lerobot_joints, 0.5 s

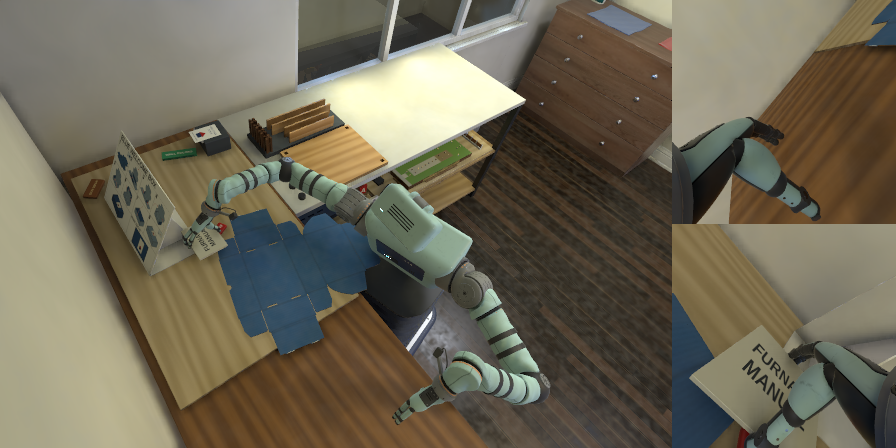R joints -4 83 39 93 101 -82 36, 493 -592 858, 0 0 -100, 97 -24 0, 81, tips 13 -18 99, 19 95 101, 4 96 100. L joints 52 76 1 124 108 -104 62, 526 273 930, 8 -3 -100, -94 34 -9, 81, tips 13 10 103, 18 -89 104, 3 -89 105. Torso joints 95. Base. Camera 914 202 2050, -52 -32 -79, -62 78 9
{"right_j1.pos": -4.0, "right_j2.pos": 83.0, "right_j3.pos": 39.4, "right_j4.pos": 93.4, "right_j5.pos": 100.6, "right_j6.pos": -82.0, "right_j7.pos": 35.8, "right_grip.pos": 100, "right_thumb_x.pos": 12.9, "right_thumb_y.pos": -18.1, "right_thumb_z.pos": 99.1, "right_index_x.pos": 18.5, "right_index_y.pos": 95.5, "right_index_z.pos": 100.6, "right_middle_x.pos": 4.0, "right_middle_y.pos": 96.5, "right_middle_z.pos": 100.5, "left_j1.pos": 52.0, "left_j2.pos": 75.9, "left_j3.pos": 1.1, "left_j4.pos": 124.3, "left_j5.pos": 108.4, "left_j6.pos": -103.9, "left_j7.pos": 62.4, "left_grip.pos": 100, "left_thumb_x.pos": 12.7, "left_thumb_y.pos": 10.3, "left_thumb_z.pos": 103.3, "left_index_x.pos": 17.8, "left_index_y.pos": -89.0, "left_index_z.pos": 104.3, "left_middle_x.pos": 3.5, "left_middle_y.pos": -89.5, "left_middle_z.pos": 105.3, "t1.pos": 94.6, "forward.pos": 0.0, "left.pos": 0.0, "turn_left.pos": 0.0}

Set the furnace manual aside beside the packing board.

{"right_j1.pos": -15.3, "right_j2.pos": 70.6, "right_j3.pos": 60.2, "right_j4.pos": 91.8, "right_j5.pos": 106.4, "right_j6.pos": -92.9, "right_j7.pos": 22.6, "right_grip.pos": 100, "right_thumb_x.pos": 13.2, "right_thumb_y.pos": -6.2, "right_thumb_z.pos": 102.8, "right_index_x.pos": 17.2, "right_index_y.pos": 82.3, "right_index_z.pos": 104.6, "right_middle_x.pos": 4.1, "right_middle_y.pos": 95.2, "right_middle_z.pos": 100.7, "left_j1.pos": 52.0, "left_j2.pos": 75.9, "left_j3.pos": 1.0, "left_j4.pos": 124.3, "left_j5.pos": 108.3, "left_j6.pos": -103.9, "left_j7.pos": 62.4, "left_grip.pos": 100, "left_thumb_x.pos": 12.7, "left_thumb_y.pos": 10.3, "left_thumb_z.pos": 103.3, "left_index_x.pos": 17.8, "left_index_y.pos": -89.0, "left_index_z.pos": 104.3, "left_middle_x.pos": 3.5, "left_middle_y.pos": -89.5, "left_middle_z.pos": 105.3, "t1.pos": 94.9, "forward.pos": -0.1, "left.pos": -0.1, "turn_left.pos": 0.0}
